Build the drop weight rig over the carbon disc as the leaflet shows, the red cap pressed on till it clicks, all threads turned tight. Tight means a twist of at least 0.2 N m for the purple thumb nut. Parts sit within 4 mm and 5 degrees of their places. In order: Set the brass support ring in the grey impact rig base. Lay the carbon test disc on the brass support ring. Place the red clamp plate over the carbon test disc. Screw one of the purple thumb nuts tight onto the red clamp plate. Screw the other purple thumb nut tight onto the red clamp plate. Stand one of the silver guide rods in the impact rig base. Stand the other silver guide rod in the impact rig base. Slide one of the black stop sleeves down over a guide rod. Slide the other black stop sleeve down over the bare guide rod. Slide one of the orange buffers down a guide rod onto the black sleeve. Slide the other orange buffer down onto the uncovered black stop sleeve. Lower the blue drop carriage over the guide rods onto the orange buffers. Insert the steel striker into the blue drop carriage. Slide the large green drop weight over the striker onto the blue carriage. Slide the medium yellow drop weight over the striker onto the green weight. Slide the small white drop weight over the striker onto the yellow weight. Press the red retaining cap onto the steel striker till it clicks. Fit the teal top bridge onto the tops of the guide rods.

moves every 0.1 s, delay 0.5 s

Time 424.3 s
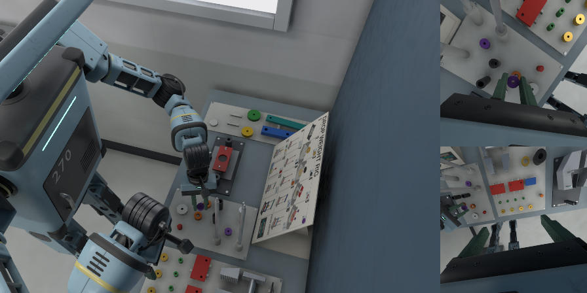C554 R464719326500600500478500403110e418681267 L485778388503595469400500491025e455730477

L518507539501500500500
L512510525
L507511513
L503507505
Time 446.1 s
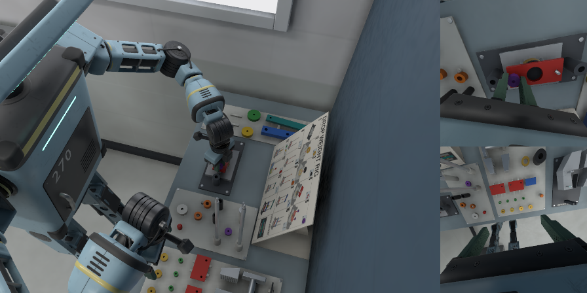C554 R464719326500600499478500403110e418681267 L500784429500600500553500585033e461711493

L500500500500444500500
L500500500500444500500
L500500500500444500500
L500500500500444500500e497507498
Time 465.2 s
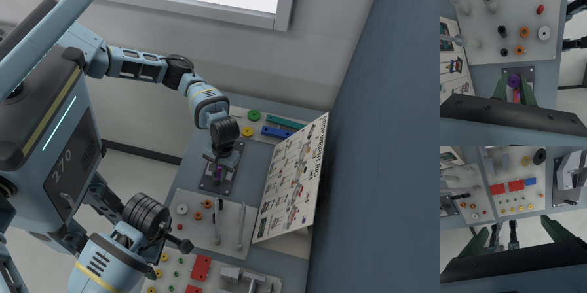C554 R464719326500600500478500403110e418681267 L500766414492599487414500551025e463714486

L510512542501503500500
L508511533500504500500
L505511520500503500500
L502511510500502500500
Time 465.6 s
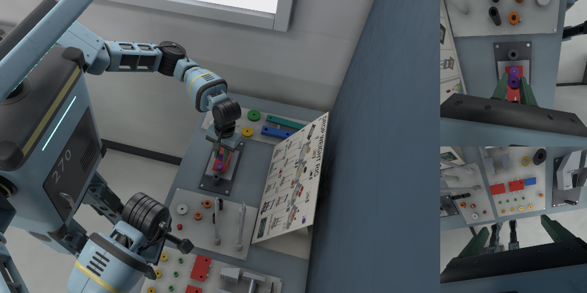C554 R464719326500600500478500403110e418681267 L503772435492599487415500553025e456713499

L501507503
hold
L500500499
hold
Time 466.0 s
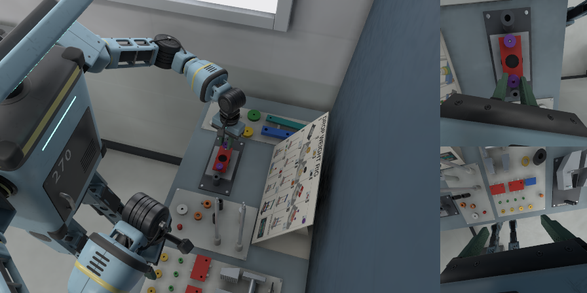C554 R464719326500600500478500403110e418681267 L506776449491599487417499556025e453711504

hold
L500500500
hold
hold
L500501500
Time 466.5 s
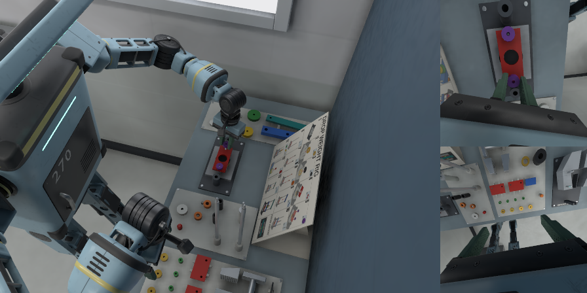C554 R464719326500600499478500403110e418681267 L506779450491599488418500557025e452712505

hold
L500503500
L500504500
L500506500
L500506500
L500506500
L500500500
hold
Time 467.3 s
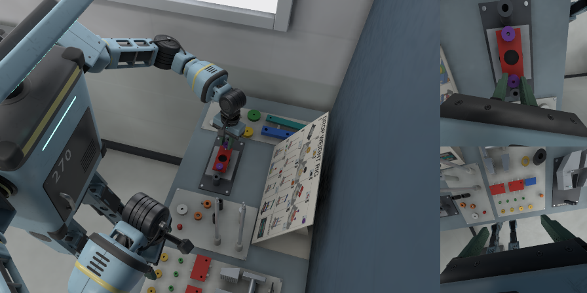C554 R464719326500600499478500403110e418681267 L507779450491599488418500557025e452712504

hold
hold
hold
hold
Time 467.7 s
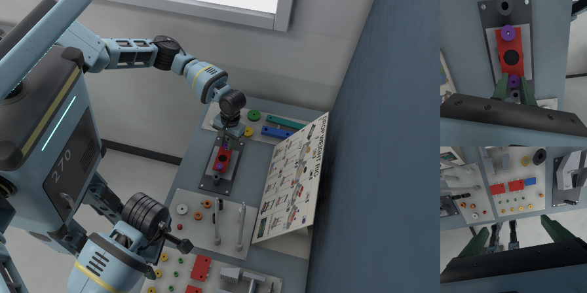C554 R464719326500600500478500403110e418681267 L506781450491599487418500557025e452713504

hold
L499498500
L499497500
L500498499
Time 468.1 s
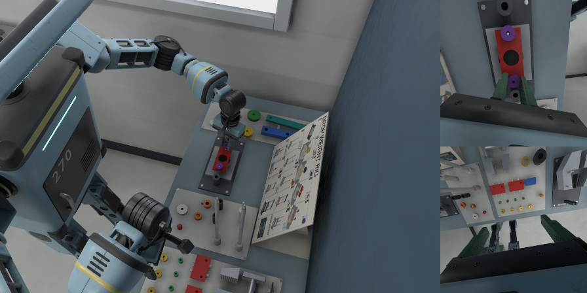C554 R464719326500600500478500403110e418681267 L506781450491599488418500557025e452713504

L500501499499500501500
L500504499
L500506500
L500506500
L500508501
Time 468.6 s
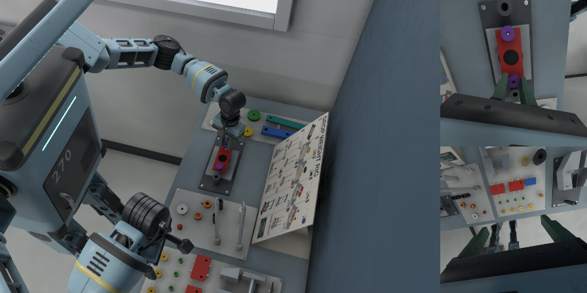C554 R464719326500600499478500403110e418681267 L506780450491599488418500557025e452713504

L500500500
hold
hold
hold
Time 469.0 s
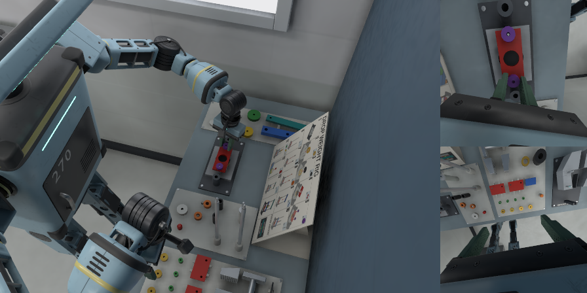C554 R464719326500600499478500403110e418681267 L506781450490599487418499557025e452713504

hold
hold
L500500501
L499498501
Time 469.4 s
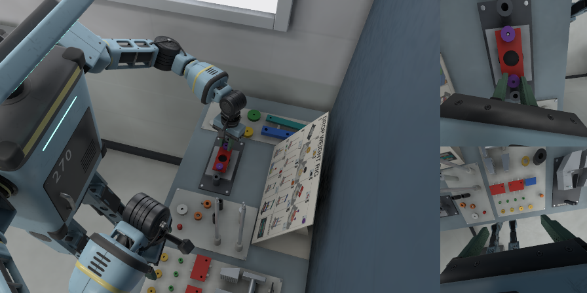C554 R464720326500600499478500402110e418681267 L506781450490599487418499557025e452713504

L500498500
hold
L501502499
L500504500
L500506500
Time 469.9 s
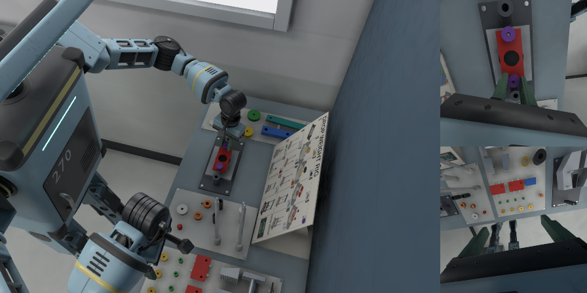C554 R464719326500600499478500403110e418681267 L506781450490599487418499557025e452713504

L499507500
L500500500
hold
hold
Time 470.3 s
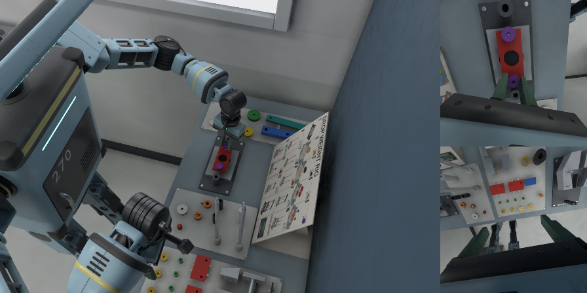C554 R464719326500600499478500403110e418681267 L507781450490599487418499557025e452713504

hold
hold
hold
hold
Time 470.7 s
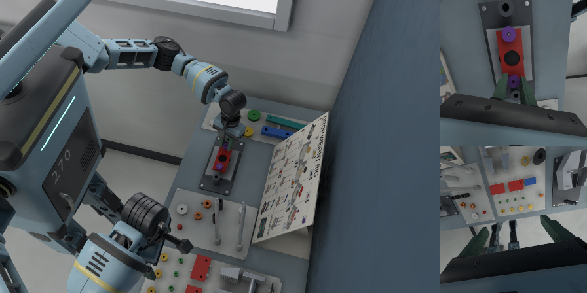C554 R464720326500600500478500403110e418681267 L506781450490599487418499557025e452713504

L499499500
L499497501
hold
L500500501
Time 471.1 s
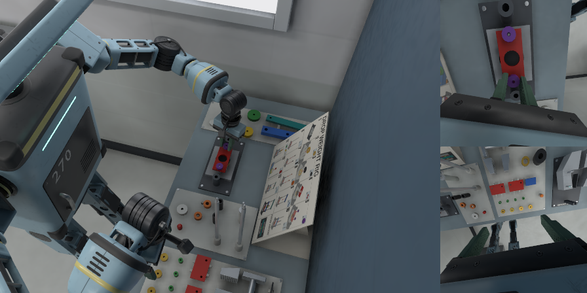C554 R464719326500600499478500402110e418681267 L507781450490599487418499557025e452713504

L500504501
L500506500
L500506500
L500500500
hold
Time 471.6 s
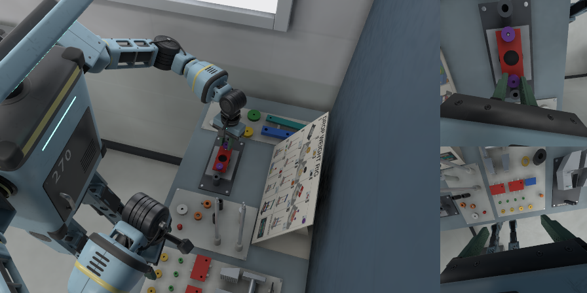C554 R464719326500600499478500403110e418681267 L506780450490599487418499557025e452713504

hold
hold
hold
hold
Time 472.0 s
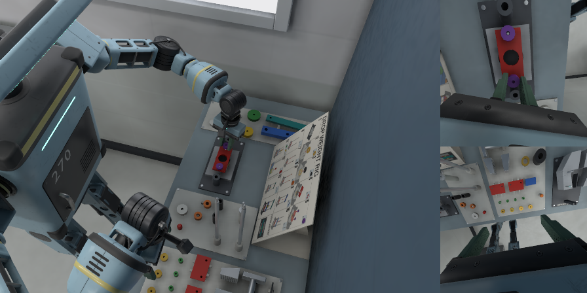C554 R464719326500600500478500403110e418681267 L506781450490599487418500557025e452713504

hold
L500498500
L500497499
L499498499
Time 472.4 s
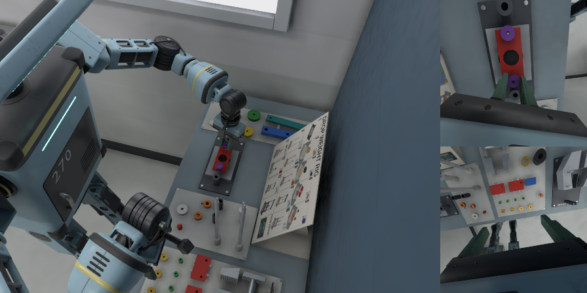C554 R464719326500600499478500403110e418681267 L506781450490599487418499557025e452713504

L499501499
L499504499
L500506499
L500506500
L500507500
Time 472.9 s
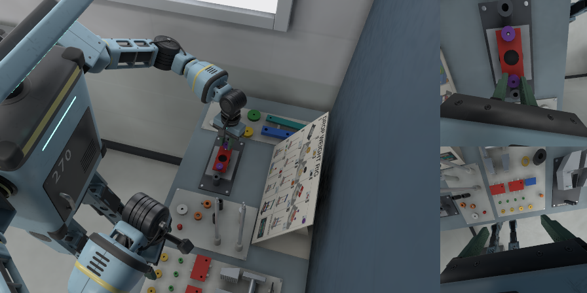C554 R464719326500600499478500403110e418681267 L506780450490599487418499557025e452713504

L500505500
L500500500
hold
hold
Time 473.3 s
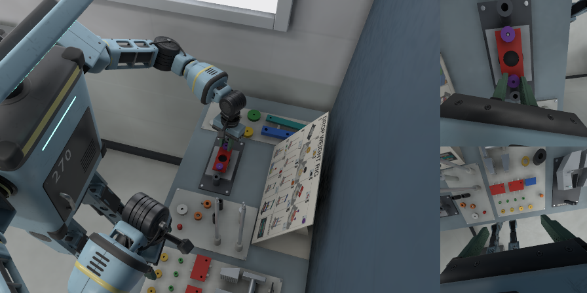C554 R464719326500600499478500403110e418681267 L506782450490599487418499557025e452713504

hold
hold
hold
L500500500500500500510
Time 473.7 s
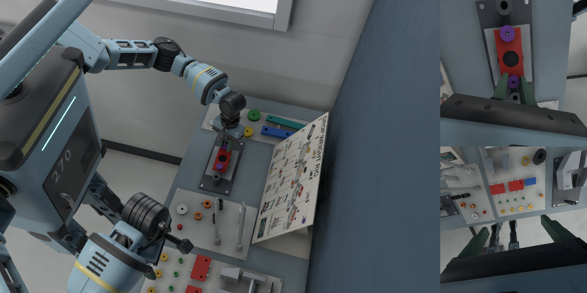C554 R464719326500600500478500403110e418681267 L506783450490599487418499557024e452714503

L500500500500500499508
hold
L500500500500500500500
hold
L501500500502499499500
L501501501504496498500
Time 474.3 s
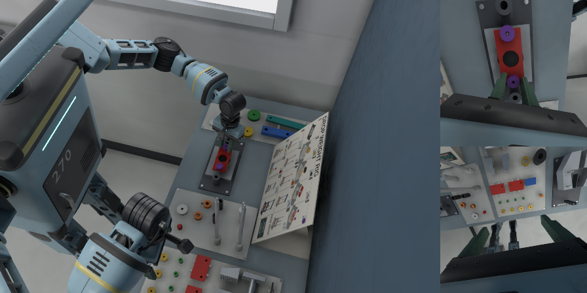C554 R464719326500600499478500403110e418681267 L506783450490599487418499557034e452714504

L501501501506493496500
L501502501508491495500
L501502501508492495500
L501501501506493496500
L500501501503487498500
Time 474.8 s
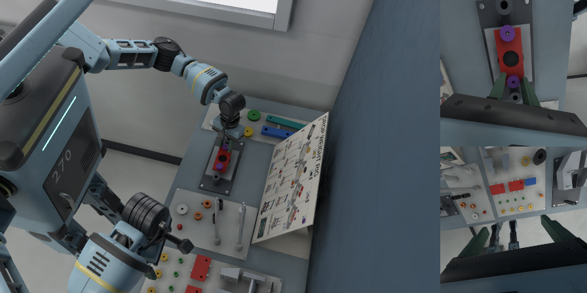C554 R464719326500600499478500403110e418681267 L506783450491599488418500557032e452714504

L500501501501477500500
L500500500500465501500
L500500500500455500500
L499501500500450500500
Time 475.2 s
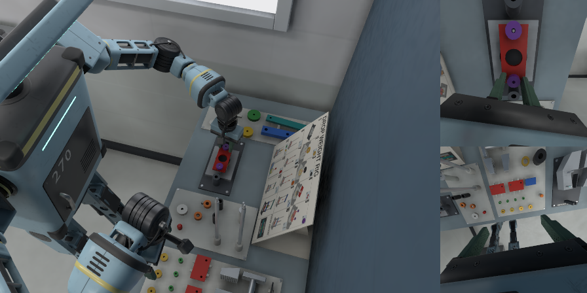C554 R464719326500600499478500403110e418681267 L507783450498600497412500547032e452714503

L500500500500449500500
L500500500500448500500
L500500500500448500500
L500500500500448500500e497506497
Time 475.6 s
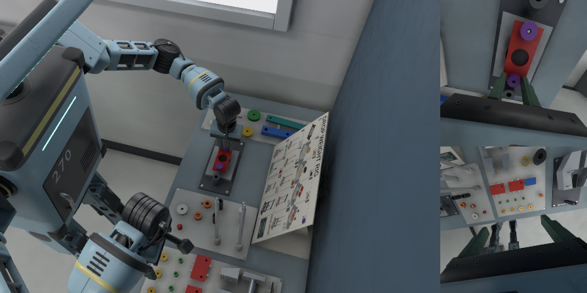C554 R464719326500600499478500403110e418681267 L507783451500600500401500516032e451716503

L500500500500449500500
L500500500500449500500
L500501500500448500500
L500500500500448500500
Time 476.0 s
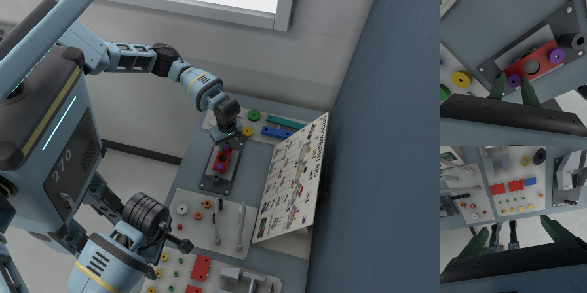C554 R464719326500600500478500403110e418681267 L507783451500600500417500444032e450719501

L500500500500448500500
L500500500499449500500
L500500500500448500500e496509496
L500500500500448500500
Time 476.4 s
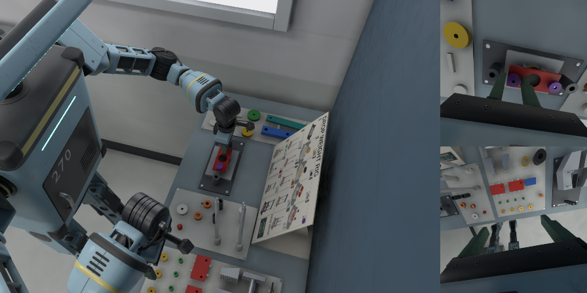C554 R464719326500600500478500403110e418681267 L507783451500600501479501402032e448723500

L500500500500449500500
L500499500500449500500
L500500500500449500500
L500501500500454500500
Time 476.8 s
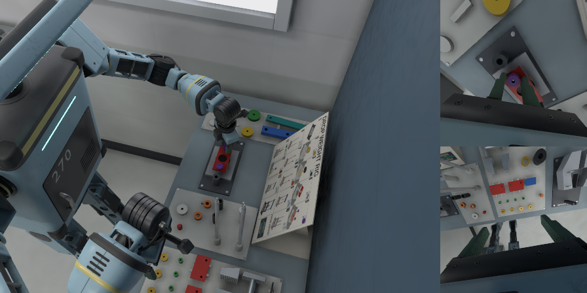C554 R464719326500600500478500403110e418681267 L507783451500600500552500415032e446727497

L500501500500463500481
L500500500500487500500
L500500500501514500500e503493506
L500500500501536500500
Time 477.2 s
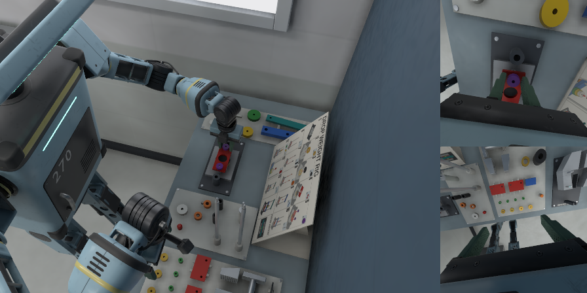C554 R464719326500600499478500402110e418681267 L507783451499600500599501484032e443733493

L500500500500549500500
L500500500500555500500
L500500500500556500500
L500500500500556500500
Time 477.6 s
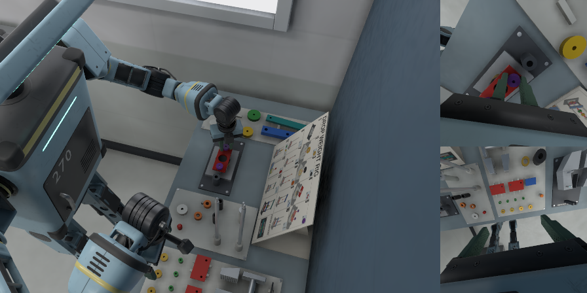C554 R464719326500600500478500403110e418681267 L507783451500600500597500523025e442736491

L500500500500556500500
L500500500500556500500
L500500500500556500500
L501500500500556500500
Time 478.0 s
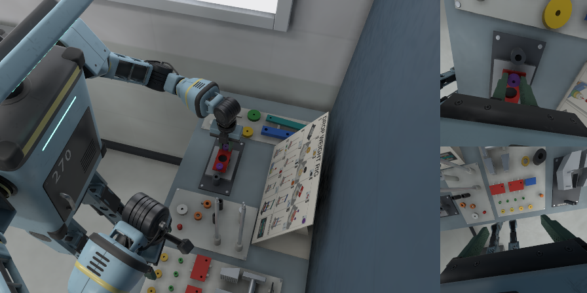C554 R464719326500600499478500403110e418681267 L507783451500600501591501460025e444731495

L501500500500555500500
L501500499500555500500e506487506
L500500499500556500500
L500500499500556500500
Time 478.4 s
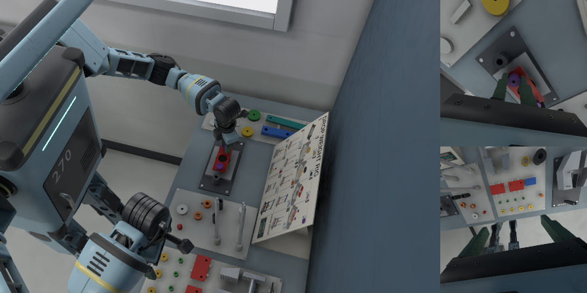C554 R464719326500600499478500403110e418681267 L507784451500600501532501405025e447726498

L500500499500556500500
L500500499500556500500
L500500499500556500500
L500500499500556500500
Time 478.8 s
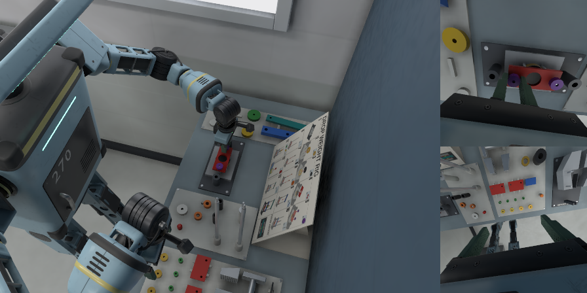C554 R464719326500600499478500402110e418681267 L507784451500600501453500412025e449721501

L500500499500556500500
L500500499500556500500
L500500499500556500500
L500500499500556500500
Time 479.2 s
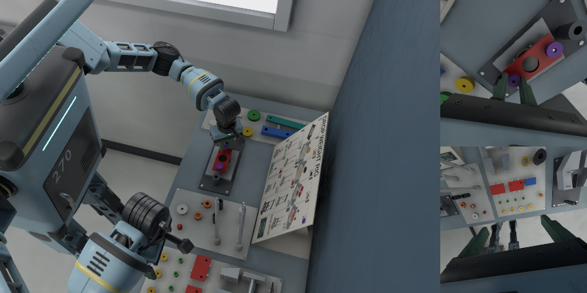C554 R464719326500600499478500402110e418681267 L507784451500600501403500475025e451717502

L500500499500555500500
L500500499500556500500
L500500499500555500500
L500500499500549500500
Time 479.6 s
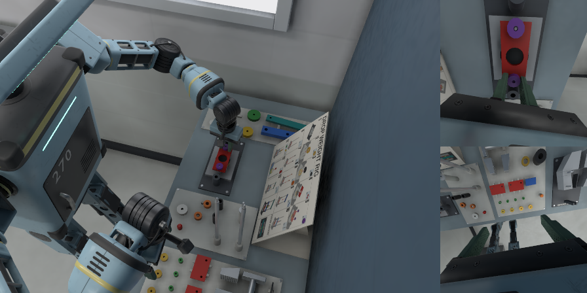C554 R464719326500600499478500403110e418681267 L507784451500600501422500563025e453714503

L500500499500541500500e504492500
L500500499500526500500
hold
hold
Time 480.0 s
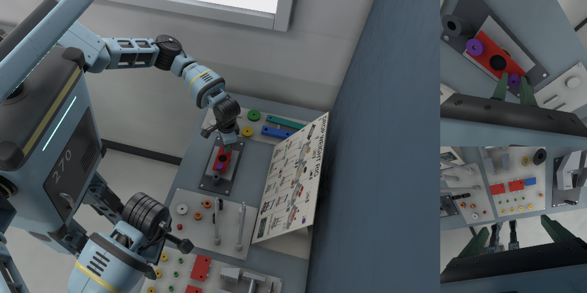C554 R464719326500600499478500403110e418681267 L507784451500600500483500599024e453712503

hold
L500500499500486500510
L500500499500471500508
L500500500500458500500
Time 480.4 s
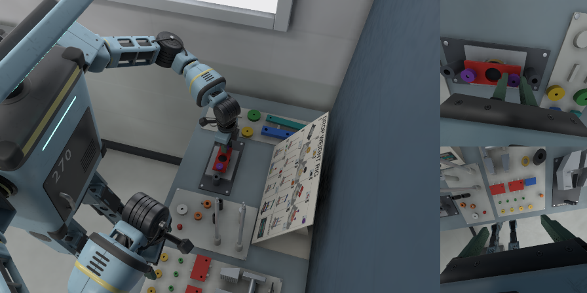C554 R464719326500600499478500403110e418681267 L507784451500600500540500591024e455709504

L500500501500449500500
L500500501500445500500
L500500500500444500500
L500500500500445501500
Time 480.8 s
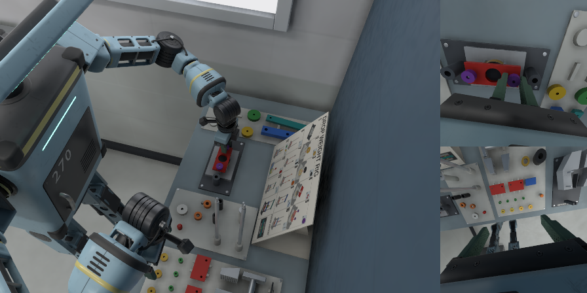C554 R464719326500600499478500403110e418681267 L507784451500600500529500596034e454710504

L500500500500445501500
L500500501500445500500
L500500500500444500500
L500500500500444500500e498505498
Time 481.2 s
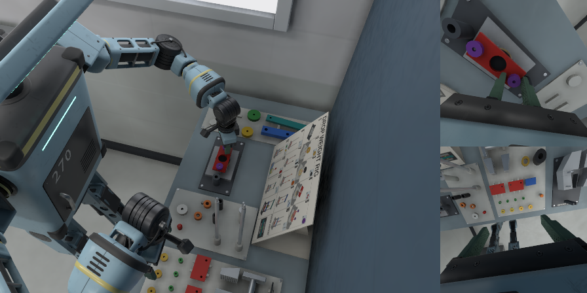C554 R464719326500600499478500403110e418681267 L507784451500600500466500594032e453712503

L500500500500444500500
L500500500500444500500
L499500500500445501500
L500500500500445500500
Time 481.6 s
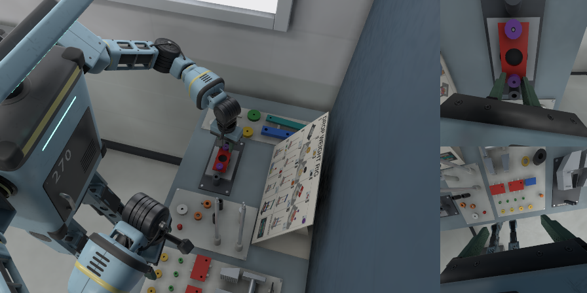C554 R464719326500600500478500402110e418681267 L507784451500600500405500531032e451716503

L500500500500445500500
L500500500500444500500
L500500501500445500500
L500500500500445500500e497507496
